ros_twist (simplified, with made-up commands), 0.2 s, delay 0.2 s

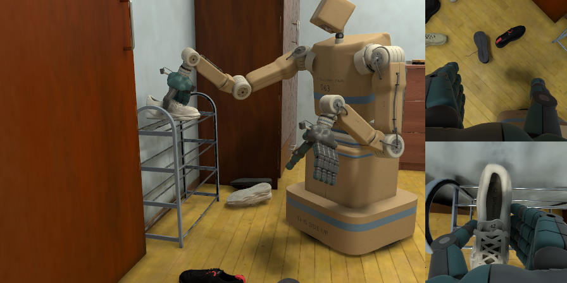R 792 -432 655, 31 -32 -90, -72 -69 0, 67, tips 0 -53 180, 43 41 183, 14 41 183, -14 41 183, -43 41 183. L 525 242 467, 42 0 -91, 0 -100 0, 156, tips 0 97 180, 43 -93 183, 14 -93 183, -14 -93 183, -43 -93 183. Camera 1498 1263 894, -47 -85 -22, -87 49 -2

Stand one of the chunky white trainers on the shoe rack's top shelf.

right_twist: {linear: {x: -0.002, y: -0.005, z: -0.049}, angular: {x: 0.00, y: 0.01, z: -0.01}}
right_gripper: {position: 0.053}
right_thumb: {thumb_x: 0.000, thumb_y: 0.000, thumb_z: 0.000}
right_index: {index_x: 0.000, index_y: 0.000, index_z: 0.000}
right_middle: {middle_x: 0.000, middle_y: 0.000, middle_z: 0.000}
right_ring: {ring_x: 0.000, ring_y: 0.000, ring_z: 0.000}
right_little: {little_x: 0.000, little_y: 0.000, little_z: 0.000}
left_twist: {linear: {x: 0.000, y: 0.000, z: 0.000}, angular: {x: 0.00, y: 0.00, z: 0.00}}
left_gripper: {position: 0.156}
left_thumb: {thumb_x: 0.000, thumb_y: 0.000, thumb_z: 0.000}
left_index: {index_x: 0.000, index_y: 0.000, index_z: 0.000}
left_middle: {middle_x: 0.000, middle_y: 0.000, middle_z: 0.000}
left_ring: {ring_x: 0.000, ring_y: 0.000, ring_z: 0.000}
left_little: {little_x: 0.000, little_y: 0.000, little_z: 0.000}
